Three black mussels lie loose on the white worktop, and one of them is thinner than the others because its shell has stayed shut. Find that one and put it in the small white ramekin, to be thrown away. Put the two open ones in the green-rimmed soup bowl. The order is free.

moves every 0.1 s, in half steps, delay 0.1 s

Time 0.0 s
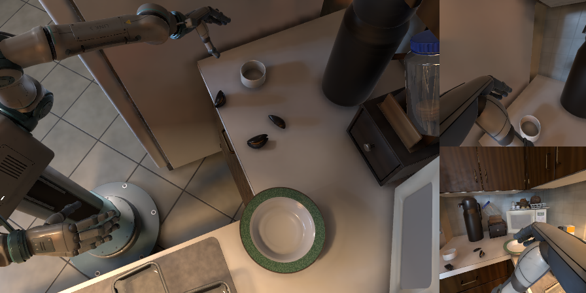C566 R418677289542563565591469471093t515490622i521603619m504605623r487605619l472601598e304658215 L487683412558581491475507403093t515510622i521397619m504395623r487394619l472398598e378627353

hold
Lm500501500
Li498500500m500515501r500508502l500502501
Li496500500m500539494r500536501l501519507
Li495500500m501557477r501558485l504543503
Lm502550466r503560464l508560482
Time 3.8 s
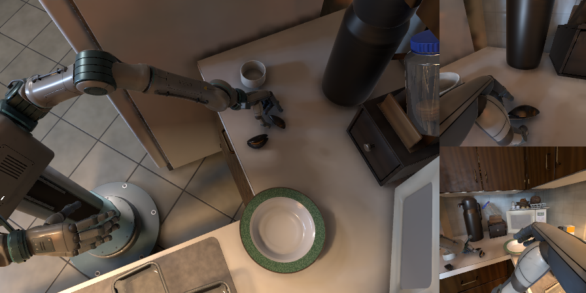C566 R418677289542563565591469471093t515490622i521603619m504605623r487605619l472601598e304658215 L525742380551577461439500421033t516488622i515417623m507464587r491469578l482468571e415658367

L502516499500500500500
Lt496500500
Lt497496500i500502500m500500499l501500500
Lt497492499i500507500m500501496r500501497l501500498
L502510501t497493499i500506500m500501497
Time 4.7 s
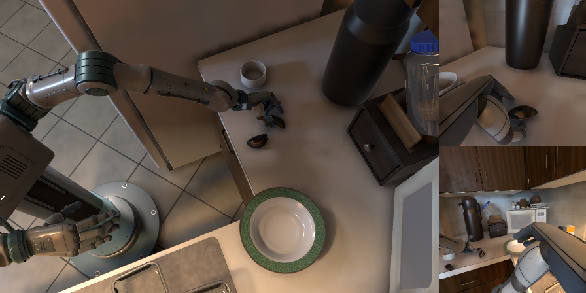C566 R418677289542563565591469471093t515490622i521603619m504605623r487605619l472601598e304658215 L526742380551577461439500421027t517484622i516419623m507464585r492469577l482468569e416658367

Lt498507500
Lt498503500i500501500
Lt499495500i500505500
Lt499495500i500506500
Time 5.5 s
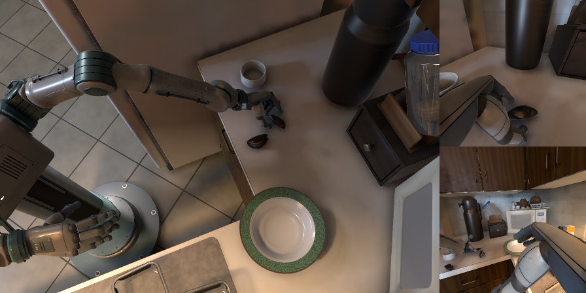C566 R418677289542563565591469471093t515490622i521603619m504605623r487605619l472601598e304658215 L526742380551577461439500421030t516488622i515423623m507463586r492468578l482468570e416658367

Lt499496500i500504500
Lt499496500i500504500
Lt499495500i500503500
Lt499495500i500504500
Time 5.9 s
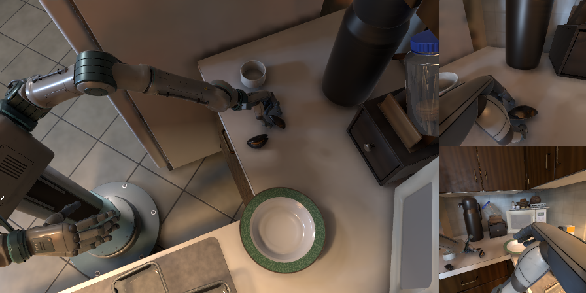C566 R418677289542563565591469471093t515490622i521603619m504605623r487605619l472601598e304658215 L526742380551577461439500421024t516485622i515428623m507463586r492468578l482468570e416658367

Li500504500
Lt499495500i500504500
Lt499494499i501505499
Lt499494499i501505499
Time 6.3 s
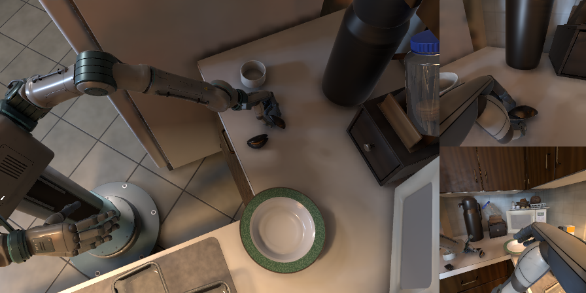C566 R418677289542563565591469471093t515490622i521603619m504605623r487605619l472601598e304658215 L526742380551577461439500421017t516481623i515433623m507463586r492468578l482468570e416658367

Lt499494500i500502500
Lt499495500i499498500
Lt499495500
Lt499494500i500503500
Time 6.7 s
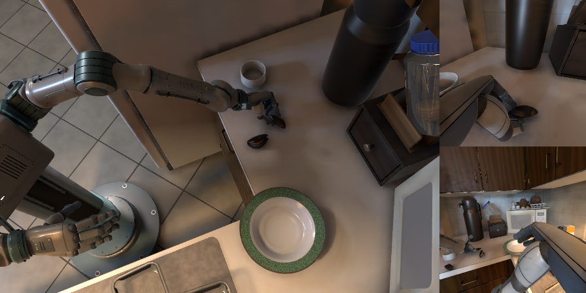C566 R418677289542563565591469471093t515490622i521603619m504605623r487605619l472601598e304658215 L526742380551577461439500421010t516475622i516436622m507463586r492468578l482468570e416658367

Lt499494500
Lt499498499i500501500
Lt500492497i501506499m500501499r500501498l501500499
Lt500487495i502512497m500502496r500501496l501501496
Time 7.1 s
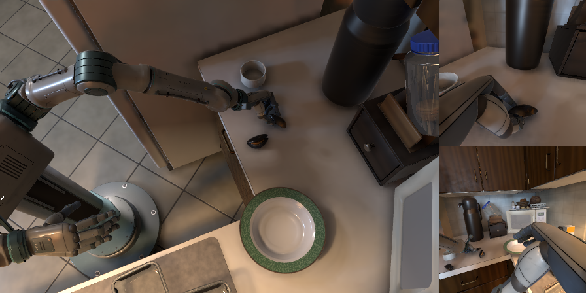C566 R418677289542563565591469471093t515490622i521603619m504605623r487605619l472601598e304658215 L526741380551577461439500421007t516472623i515436622m507463586r492468578l482468570e416658367

L502496501t499492497i501509498l502501496
L500488500t499495499i501507499m500502496r500501496l502501496
L500474500t500495499m500502496r500501496l501501496
L500460500m500501496r500501496l501501496
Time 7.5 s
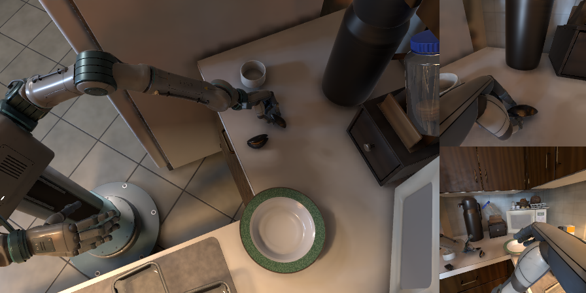C566 R418677290542563565591469471093t515490622i521603619m504605623r487605619l472601598e304658215 L526741380551577461439500421005t515471622i515436622m507466582r492469574l483469566e415658367

L500452500t501493498i501506499m500501496r500501496
L500452500m500501496r500501496l501500498
L500464500
Li500505499m500500497r500500496l500499499
